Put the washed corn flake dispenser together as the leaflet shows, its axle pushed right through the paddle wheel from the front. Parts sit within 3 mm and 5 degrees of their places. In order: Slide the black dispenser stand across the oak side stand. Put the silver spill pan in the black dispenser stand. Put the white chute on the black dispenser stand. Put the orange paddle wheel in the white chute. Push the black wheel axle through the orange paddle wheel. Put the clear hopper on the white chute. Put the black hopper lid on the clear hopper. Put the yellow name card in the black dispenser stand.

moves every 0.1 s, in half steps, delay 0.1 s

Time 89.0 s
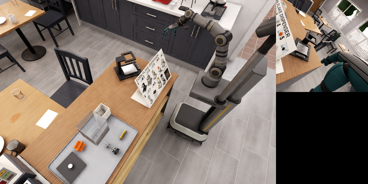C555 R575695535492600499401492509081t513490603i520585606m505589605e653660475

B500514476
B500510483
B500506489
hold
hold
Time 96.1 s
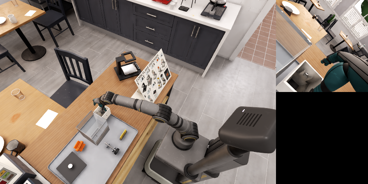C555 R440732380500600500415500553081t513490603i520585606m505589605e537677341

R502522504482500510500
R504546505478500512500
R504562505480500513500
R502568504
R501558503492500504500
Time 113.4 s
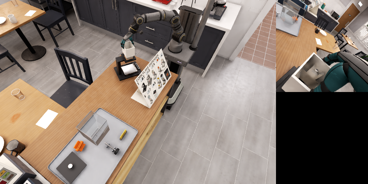C555 R485704507504599488409499460077t513491604i520580605m505580606e579666554

R500540500
R500530500
R500518500
hold
hold
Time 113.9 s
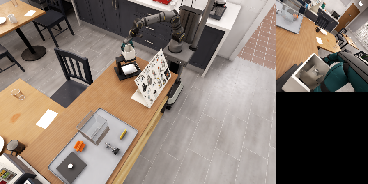C555 R485711507504599489409499459077t513491603i520580605m505580606e579666554

hold
R500500500t500515503i499490501m500492500
Rt500505501i500497500m500497500
Rt500499500i500501500m500501500
Rt500499500i500501500m500501500
Rt500499500i500502500m500502500
Rt500499500i500502500m500502500
Rt501498500i500506500m500507500
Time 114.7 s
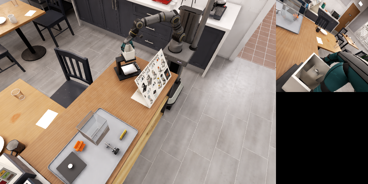C555 R485711507504599489409499459081t512488603i520583605m505583606e579666554

Rt501500500i500506499
Rt500501500
Rt500502501
R500496500
R500482500t500502501
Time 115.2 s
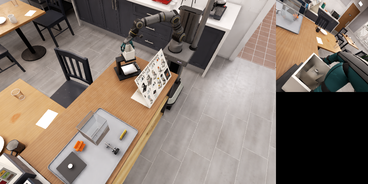C555 R485711507504599489409499459081t513488603i520588605m505589606e579666554

R500466500m501500500
R500458500
R500460500i500503499
R500472500
hold
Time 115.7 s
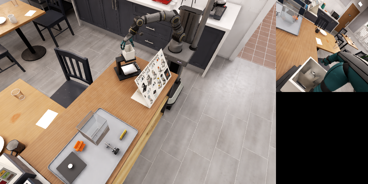C555 R485704507504599489409499460081t513490603i520587605m506589606e579666554

hold
hold
hold
R517484485502496504500t500505501i500494501m500495500
R538470468503492507500t500511501i500489501m500489500
R565458445505488511500t500511501i500489500m500489500
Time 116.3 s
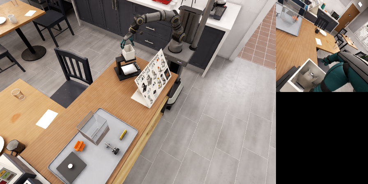C555 R486702506503599489409498458081t513492604i520584606m506587606e581665554

R582456430506484513500t500512500i500493499m500489500
R593460420505482515500t499511500i500493499m500489500
R598470416505482515500t499511500i500489500m500488500
R601482416505482515500t500512500i500489500m500488500
R602490414505480515500t500511500i500489500m500488500
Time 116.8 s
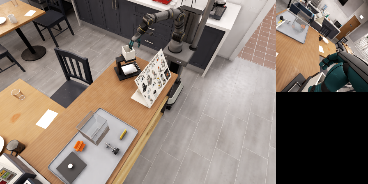C555 R504694491494600493415491448046t512510605i520568606m506568606e591661556

R603496412503480517500t500510500i500488500m500488500
R603500412503480517500t500509500i500494500m500494500
R602500414502482516500t500503500i500494500m500495500
R597500418502482516500t500504500
R584496431501484513500t501504499i500496499m500496499
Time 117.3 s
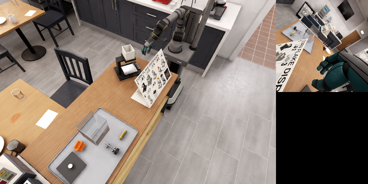C555 R526693472482598494425483436021t513522605i520556606m506556606e598659557

R565494445501488510500t500502500i500499500m500499500
R538496468501492506500
R517498485m500501500
hold
hold
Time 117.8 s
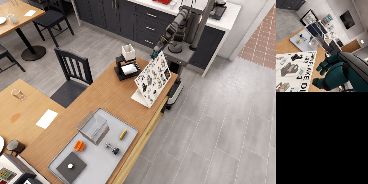C555 R536692463477597493431479431018t513524605i520554606m506554606e599660556

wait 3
R497500501
R497502501
hold
hold
R497500501
hold
hold
B500504500
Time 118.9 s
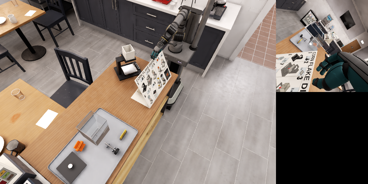C555 R536693463477597493431479431018t513524605i520554606m506554605e599660556

B498514500
B496529501
B495543502
B494552502
B493557502
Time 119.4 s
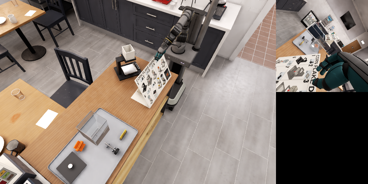C555 R549693457477597493431479431018t513524605i520554606m506554605e615660548

B493557501
B494551501
B495541501
B497529501
B499514500
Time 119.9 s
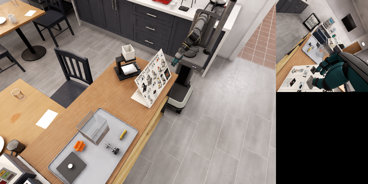C555 R574693445477597493431479430018t513524605i520554606m506554605e637660538

B500505497
B500504492
B500509485
B500514477
B500518470
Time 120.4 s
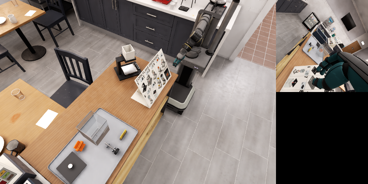C555 R574693445477597494429479433018t513524605i520554606m506554605e640660536

B501522464
B501526458
B501530452
B502533446
B502536440
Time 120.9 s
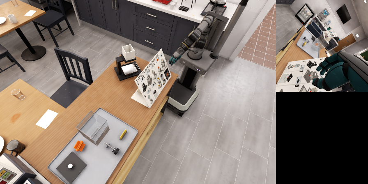C555 R567692451476597497420479444018t513524605i520554606m506554605e646660530

B502539435
B503542431
B503545427
B503547424
B503549421
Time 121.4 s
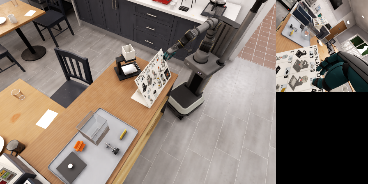C555 R557693462477597503408479466018t513524605i520554606m506554605e654660518

B504550418
B504551416
B504552415
B504553414
B504553414
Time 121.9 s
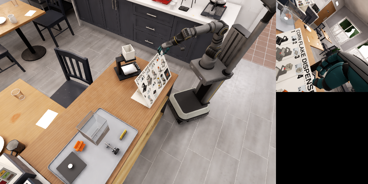C555 R550692478479597510402479496018t513524605i520554606m506554605e659660502

B504552414
B504552415
B504551416
B504550419
B504548422
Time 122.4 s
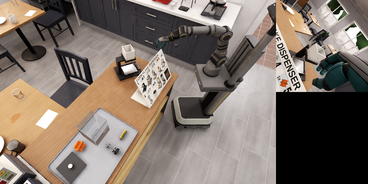C555 R548692496483597516406479526018t513524605i520554606m506554605e659660485

B503546425
B503544428
B503541432
B502538437
B502535442
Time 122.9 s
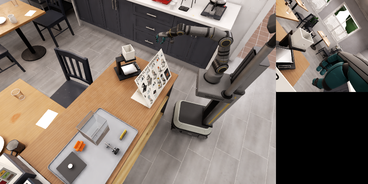C555 R550693511488597520416479550018t513524605i520554606m506554605e655660471

B502532448
B501529454
B501525460
B501521466
B500517472
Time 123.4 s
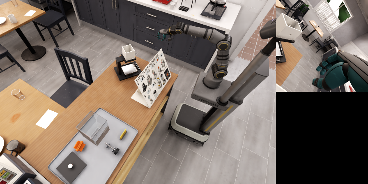C555 R554692520492597522426479564018t513524605i520554606m506554605e650660463

B500512479
B500508486
hold
hold
hold
